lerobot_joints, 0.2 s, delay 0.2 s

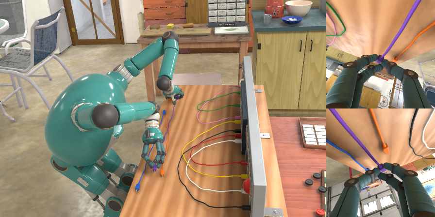R joints 152 78 -116 135 85 -109 90, 426 -343 875, 17 -71 -69, 95 -5 30, 0, tips 0 -9 145, 12 14 148, -12 0 143. L joints 153 59 -112 131 105 -108 110, 389 260 878, 7 74 -67, -94 -18 -29, 0, tips 0 10 144, 12 -14 147, -12 -1 143. Torso joints 299. Base. Camera 800 -1381 1717, -25 84 -47, 97 24 -8
{"right_j1.pos": 152.0, "right_j2.pos": 78.0, "right_j3.pos": -115.8, "right_j4.pos": 135.5, "right_j5.pos": 84.8, "right_j6.pos": -109.3, "right_j7.pos": 90.0, "right_grip.pos": 0, "right_thumb_x.pos": 0.0, "right_thumb_y.pos": -9.4, "right_thumb_z.pos": 144.9, "right_index_x.pos": 11.5, "right_index_y.pos": 13.7, "right_index_z.pos": 147.6, "right_middle_x.pos": -11.5, "right_middle_y.pos": 0.2, "right_middle_z.pos": 143.4, "left_j1.pos": 153.4, "left_j2.pos": 59.2, "left_j3.pos": -112.2, "left_j4.pos": 131.4, "left_j5.pos": 104.8, "left_j6.pos": -108.4, "left_j7.pos": 109.9, "left_grip.pos": 0, "left_thumb_x.pos": 0.0, "left_thumb_y.pos": 10.0, "left_thumb_z.pos": 144.0, "left_index_x.pos": 11.5, "left_index_y.pos": -13.6, "left_index_z.pos": 146.7, "left_middle_x.pos": -11.5, "left_middle_y.pos": -0.7, "left_middle_z.pos": 143.2, "t1.pos": 299.1, "forward.pos": 0.0, "left.pos": 0.0, "turn_left.pos": 0.0}

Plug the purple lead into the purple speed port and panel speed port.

{"right_j1.pos": 154.7, "right_j2.pos": 77.9, "right_j3.pos": -112.2, "right_j4.pos": 133.0, "right_j5.pos": 77.4, "right_j6.pos": -105.5, "right_j7.pos": 71.3, "right_grip.pos": 0, "right_thumb_x.pos": 0.0, "right_thumb_y.pos": -2.2, "right_thumb_z.pos": 142.0, "right_index_x.pos": 11.5, "right_index_y.pos": -0.3, "right_index_z.pos": 142.5, "right_middle_x.pos": -11.5, "right_middle_y.pos": 1.2, "right_middle_z.pos": 143.8, "left_j1.pos": 157.4, "left_j2.pos": 59.0, "left_j3.pos": -108.7, "left_j4.pos": 128.5, "left_j5.pos": 97.0, "left_j6.pos": -109.0, "left_j7.pos": 90.7, "left_grip.pos": 0, "left_thumb_x.pos": 0.0, "left_thumb_y.pos": 4.4, "left_thumb_z.pos": 141.5, "left_index_x.pos": 11.5, "left_index_y.pos": -2.8, "left_index_z.pos": 142.7, "left_middle_x.pos": -11.5, "left_middle_y.pos": 0.3, "left_middle_z.pos": 143.2, "t1.pos": 298.5, "forward.pos": 0.1, "left.pos": 0.0, "turn_left.pos": 0.0}
